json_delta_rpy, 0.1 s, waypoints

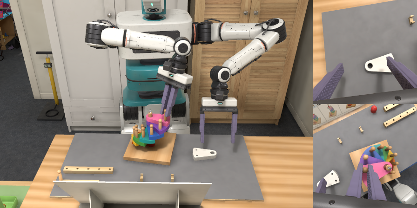R 432 11 1015, 17 -25 -95, -70 -71 6, 12. L 476 211 900, 33 -4 -94, -12 -99 0, 108. Base. Camera 1426 -102 1681, -84 7 -53, 9 100 -1

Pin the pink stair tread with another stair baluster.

{"right": {"position": {"x": -0.9, "y": -0.3, "z": -4.9}, "grip": 0.00}, "left": {"position": {"x": 0.2, "y": 0.2, "z": -0.1}, "rotation": {"roll": 0.1, "pitch": 0.2, "yaw": -0.5}}, "base": {"forward": 0.1, "left": 0.0, "turn_left": 0.0}}
